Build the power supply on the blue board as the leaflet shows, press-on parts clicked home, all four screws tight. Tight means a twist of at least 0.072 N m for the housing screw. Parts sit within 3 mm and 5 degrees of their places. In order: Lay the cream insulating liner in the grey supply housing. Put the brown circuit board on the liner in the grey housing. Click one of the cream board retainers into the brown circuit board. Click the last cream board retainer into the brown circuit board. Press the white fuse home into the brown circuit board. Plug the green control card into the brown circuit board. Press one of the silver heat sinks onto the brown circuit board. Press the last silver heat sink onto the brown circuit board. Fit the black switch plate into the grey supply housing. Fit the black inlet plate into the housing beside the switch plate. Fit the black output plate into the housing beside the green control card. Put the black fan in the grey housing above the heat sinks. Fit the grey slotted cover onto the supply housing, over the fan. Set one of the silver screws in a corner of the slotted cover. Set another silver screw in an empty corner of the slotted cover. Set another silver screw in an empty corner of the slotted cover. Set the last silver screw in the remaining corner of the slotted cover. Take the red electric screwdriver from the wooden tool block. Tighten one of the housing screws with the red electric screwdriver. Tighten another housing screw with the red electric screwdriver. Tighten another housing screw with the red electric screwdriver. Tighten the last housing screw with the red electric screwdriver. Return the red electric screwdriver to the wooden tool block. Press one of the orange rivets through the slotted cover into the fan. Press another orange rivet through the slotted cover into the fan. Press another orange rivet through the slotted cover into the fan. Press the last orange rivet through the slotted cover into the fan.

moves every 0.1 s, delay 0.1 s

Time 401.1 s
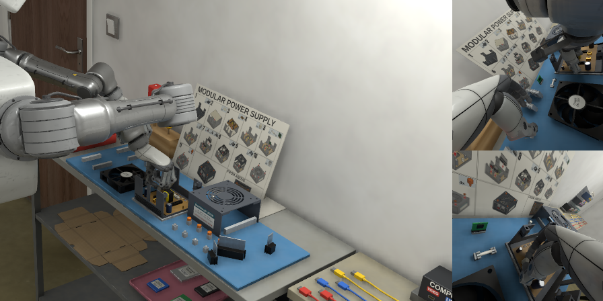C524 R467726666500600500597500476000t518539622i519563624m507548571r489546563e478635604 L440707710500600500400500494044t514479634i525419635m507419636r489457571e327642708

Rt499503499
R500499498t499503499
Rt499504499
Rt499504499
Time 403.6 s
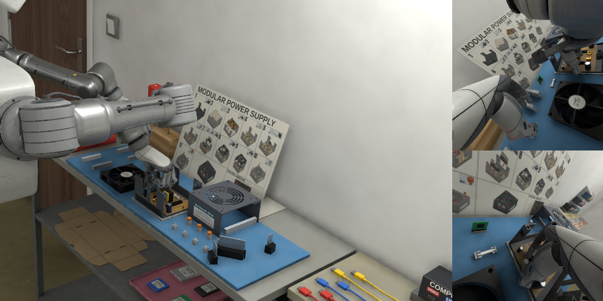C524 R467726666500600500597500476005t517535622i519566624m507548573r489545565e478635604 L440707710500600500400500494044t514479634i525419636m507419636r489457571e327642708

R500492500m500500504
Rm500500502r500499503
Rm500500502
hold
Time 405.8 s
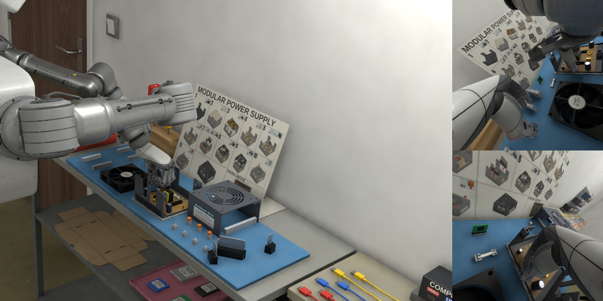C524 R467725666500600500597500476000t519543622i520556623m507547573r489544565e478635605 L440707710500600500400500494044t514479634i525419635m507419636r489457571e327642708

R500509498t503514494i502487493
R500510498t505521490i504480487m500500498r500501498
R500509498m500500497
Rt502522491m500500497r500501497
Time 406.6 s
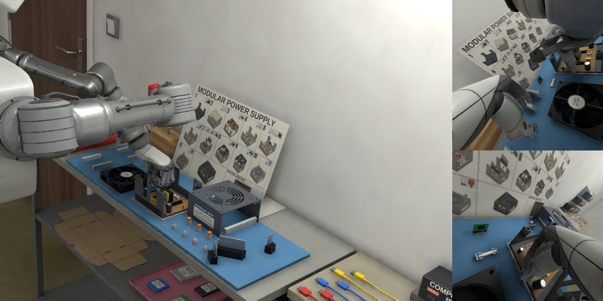C524 R467726666500600500597500476000t519544620i520554621m507547571r489545563e477635605 L440707710500600500400500494044t514479634i525419635m507419636r489457571e328642708

Rt500500502
R499511498i499501503
Re497512500
hold
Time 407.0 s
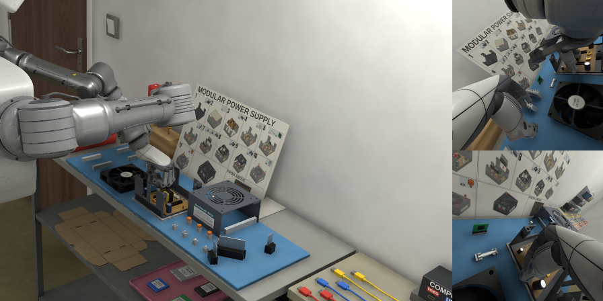C524 R467726666500600501597500476000t519543620i521554621m507547580r489543571e477635605 L440707709500600500400500494044t514479634i525419635m507419636r489457571e328642708

Ri499504503
hold
R499507498t498493503i498510503
R500501498t498487503i498513503
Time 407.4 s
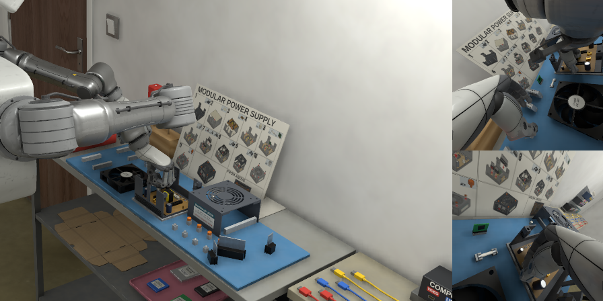C524 R467726666500600501597500476000t519544620i520555620m507547580r489543571e478636604 L440707709500600500400500494044t514479634i525419635m507419636r489457571e328642708

R500493498t497484503i498513503
R500484498t497484503i498512503
R499473498t499493501i499504501
R499465497t501502500i500501500
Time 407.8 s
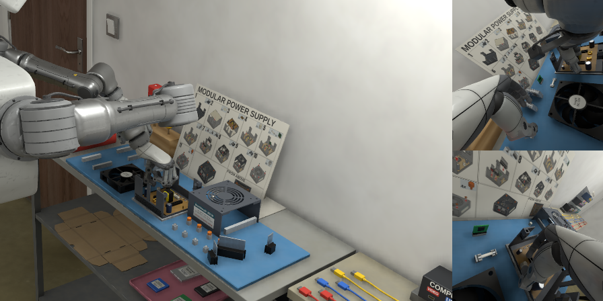C524 R467723666499600500597501476012t516529623i518568624m507547580r489543571e478634604 L440707710500600500400500494044t514479634i525419636m507419636r489457571e328642708

R500462498t501505499i500499500
R500462499
R500470499
R500485499t500501500
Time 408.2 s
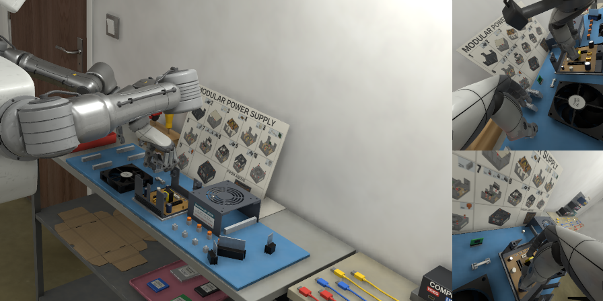C524 R467708666500600500597500476011t517531622i518569624m507547580r489543571e481624603 L440707710500600500400500494044t514479634i525419636m507419636r489457571e327642708

hold
hold
hold
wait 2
R500500498
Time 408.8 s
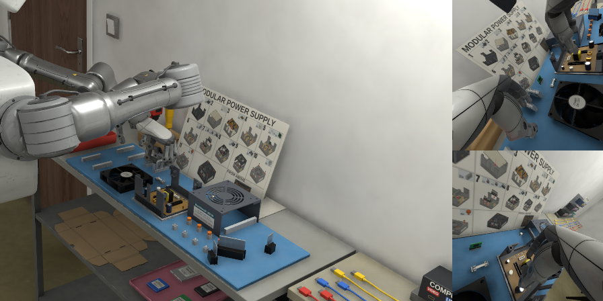C524 R467705666500600500597500476010t517532622i518569624m507547580r489543571e481622603 L440707710500600500400500494044t514479634i525419635m507419636r489457571e327642708

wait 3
Rt500503501i500504501m500500501
Rt503518502i498525506m499502519r500499507
Rt508546497i503557500m497529548r498508536
Rt511561484i507570486m497585548r494553558
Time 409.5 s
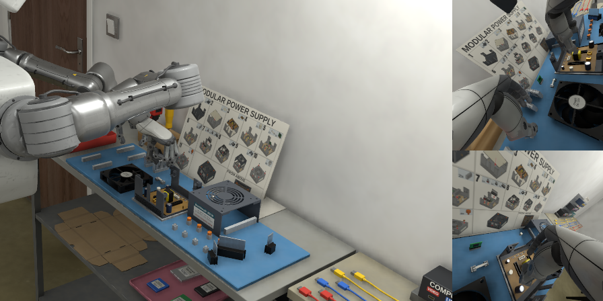C524 R467705666500600500597500476007t518542624i517585629m507547592r489542576e481622603 L440707710500600500400500494044t514479634i525419635m507419636r489457571e327642708

Rt510551479i509556477m499607516r491601535
Ri508525485m501588481r493598501
Rt503512489i505510491m501541475r499557480
Rt501504496i502499501m500511489r501517488
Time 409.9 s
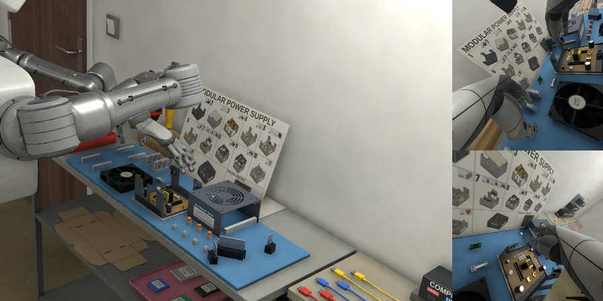C524 R467705666500600500597500476038t529600606i527649610m505659618r480642618e481622603 L440707710500600500400500494044t514479634i525419636m507419636r489457571e327642708

Rt499495500i494478518m499479514r501494504
Rt497479499i490441530m499426522r502451518
Rt494460491i491414523m501393488r506406497
Rt494451484i498425507m503414456r507409457
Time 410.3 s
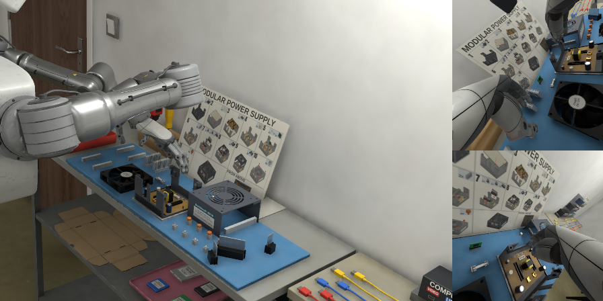C524 R467705666500600500597500476005t528591603i519613634m504613635r483618628e481622603 L440707710500600500400500494044t514479634i525419635m507419636r489457571e327642708

Ri501458498m502458448r505446447
Rt499488487i501483497m501490472
Rt500495496i500495499
Ri500495499r500500494
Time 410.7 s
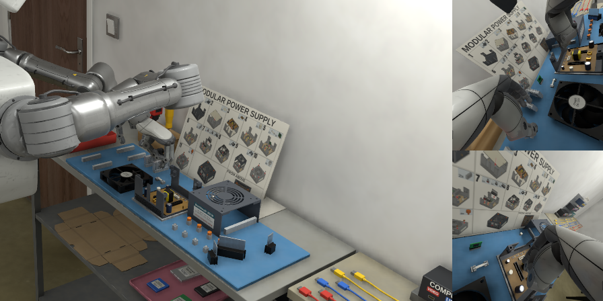C524 R467705666500600500597500476000t523550588i518557636m506547581r489543577e481622603 L440707710500600500400500494044t514479634i525419635m507419636r489457571e327642708

R511498494500499498500r500501495
R530496487500496495500
R545494482499493492500
R549493480499492491500
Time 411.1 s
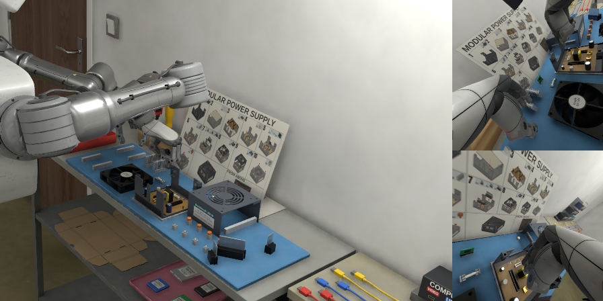C524 R475704663504600500598496480000t522548587i519552635m506547581r489544572e484620600 L440707710500600500400500494044t514479634i525419635m507419636r489457571e327642708

R549493480499493491500
R549493480499493491500
R541498483499494493500
R530504487499496495500
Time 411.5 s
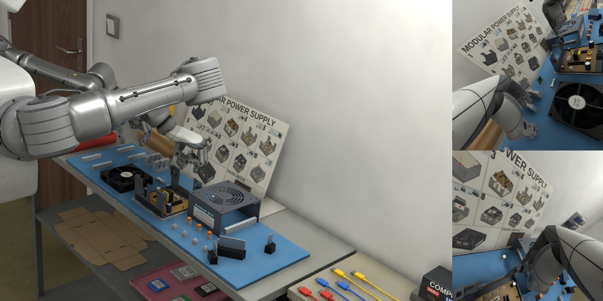C524 R496702654517599499598483491000t522548587i519552635m506547581r489544572e493614591 L440707710500600500400500494044t514479634i525419635m507419636r489457571e327642708

R518512492500498496500
R508518495500499498500
R502518497
R502513496
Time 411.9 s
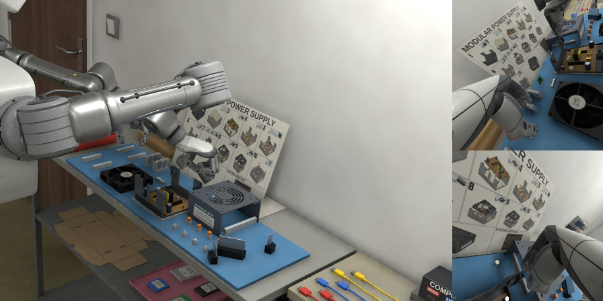C524 R502708652520598498598479494000t522548587i519552635m506547581r489544572e496615587 L440707710500600500400500494044t514479634i525419635m507419636r489457571e327642708

R504507494e504510496
R506503492e505507495
R507500490
R507499490i500501501
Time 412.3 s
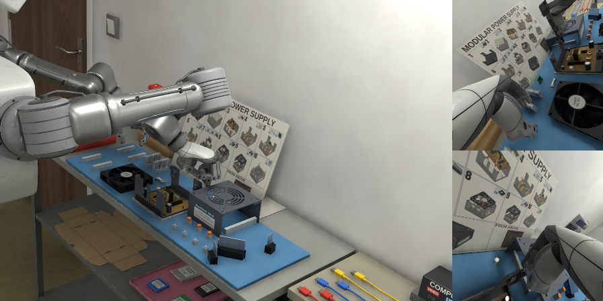C524 R504711650521598498598479494000t522548587i519549634m506547581r489544572e497619586 L440707710500600500400500494044t514479634i525419635m507419636r489457571e327642708

R507499491i499503501
R507499491
R507499491i499504501
R507499491
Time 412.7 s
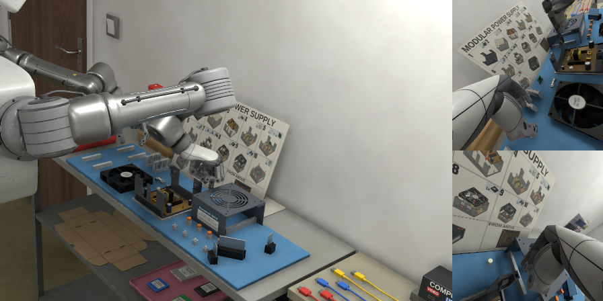C524 R507710646521598498598479494000t522547587i519549634m506547581r489544572e499618583 L440707710500600500400500494044t514479634i525419636m507419636r489457571e327642708

R504496494i499504501
R499490500
R492484507i499505502
R486480513i500503501
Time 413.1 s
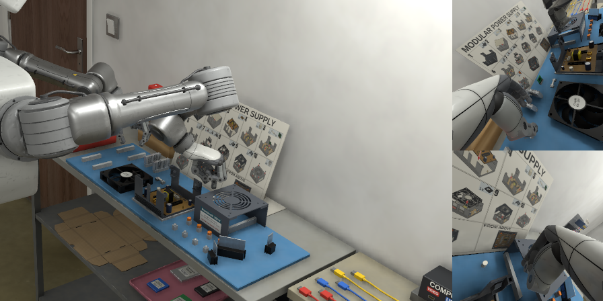C524 R508708645521598499598479494000t522547587i519550634m506547581r489544572e500616581 L440707710500600500400500494044t514479634i525419635m507419636r489457571e327642708

R486482512i500501500
R493490506
hold
hold
